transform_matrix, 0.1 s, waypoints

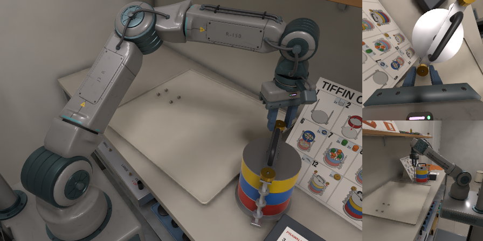R 556 -208 204, 1 0 -100, -88 48 0, 34. Base. Camera 55 -482 668, 45 62 -64, 79 -62 -5
matrix: -0.476 -0.879 0.007 0.556 -0.879 0.476 0.003 -0.208 -0.006 -0.005 -1.000 0.204; gripper: 0.034
base: 0.000 0.000 0.000

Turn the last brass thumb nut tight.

matrix: -0.469 -0.883 0.009 0.554 -0.883 0.469 0.002 -0.209 -0.006 -0.007 -1.000 0.220
